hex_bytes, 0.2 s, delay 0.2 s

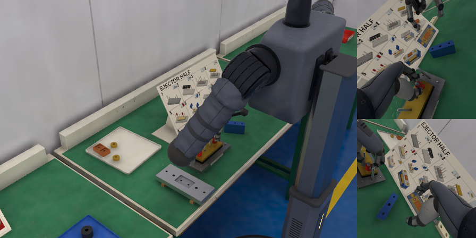R 254 974 1576, 0 100 0, -98 0 18, 70, tips 15 4 124, 24 89 125, 6 89 125, -10 41 66, -21 39 60. L 155 1044 1387, 3 100 4, 28 3 -96, 11, tips 15 -32 124, 24 -58 126, 6 -58 125, -10 -43 56, -22 -42 51. Base. Camera 1115, 0 57 82, 100 0 0

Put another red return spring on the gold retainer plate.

80080080080080080044B800800800800800800800800800800800800800800800800800800800800800FFF7F67EF7F4800800800800800800800800800800800800800800800
